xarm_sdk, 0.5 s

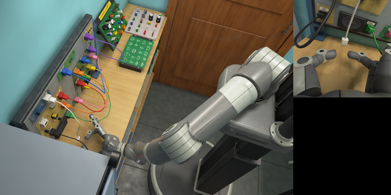R 643 269 858, 97 7 -21, 11 -98 19, 28, tips 0 -27 158, 30 122 159, 0 24 160, -30 123 158. Base. Camera 340 651 1946, 8 -56 -83, -94 -31 11
arm.set_servo_cartesian([643.2, 268.9, 857.7, 138.6, -73.4, 46.8])
arm.set_gripper_position(157)
arm.move_thumb(0.0, -27.0, 157.8)
arm.move_index(30.3, 122.2, 159.3)
arm.move_middle(0.0, 24.3, 159.8)
arm.move_ring(-30.3, 123.3, 158.3)
base.move(0.0, 0.0, 0.0)

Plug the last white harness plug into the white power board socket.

arm.set_servo_cartesian([664.1, 269.2, 873.5, 159.0, -74.1, 28.9])
arm.set_gripper_position(155)
arm.move_thumb(0.0, -27.2, 158.0)
arm.move_index(30.3, 125.7, 155.8)
arm.move_middle(0.0, 24.2, 159.9)
arm.move_ring(-30.3, 124.7, 157.1)
base.move(-0.1, 0.0, 0.0)
